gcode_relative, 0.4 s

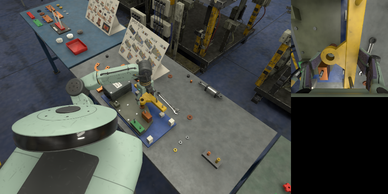R 634 -66 98, 1 0 -100, 84 -54 1, 95. Base. Camera -41 -262 1005, 59 17 -79, 28 -96 0

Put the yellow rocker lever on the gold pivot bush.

G91 G1 X-0.2 Y0.0 Z-10.0 A-0.2 B-0.3 C0.0 S83.4
